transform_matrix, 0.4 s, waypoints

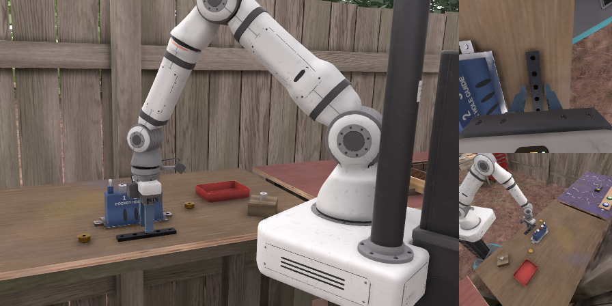R 529 160 31, -1 0 -100, -91 41 1, 36. Base. Camera -349 886 469, 63 -75 -21, -76 -65 3
matrix: -0.415 -0.910 -0.010 0.529 -0.910 0.415 -0.001 0.160 0.005 0.009 -1.000 0.031; gripper: 0.036
base: 0.000 0.000 0.000

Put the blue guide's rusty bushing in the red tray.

matrix: -0.415 -0.910 -0.011 0.556 -0.910 0.415 -0.001 0.149 0.005 0.009 -1.000 0.130
